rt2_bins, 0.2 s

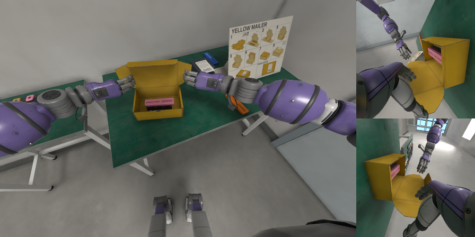R 571 -116 951, 89 19 -42, -10 97 21, 86, tips 15 -4 124, 21 97 125, 4 97 125, -13 97 122. L 561 212 955, 93 -15 -34, 13 99 -8, 85, tips 15 3 125, 21 -97 126, 4 -97 125, -13 -97 122. Base. Head -4 59. Camera 147 -5 1315, 51 -4 -86, -7 -100 0

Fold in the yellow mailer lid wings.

0 129 133 132 113 116 153 27 128 128 128 128 128 128 128 128 128 128 128 128 130 138 133 137 126 103 30 128 128 128 128 128 128 128 128 128 128 128 128 128 128 128 128 128
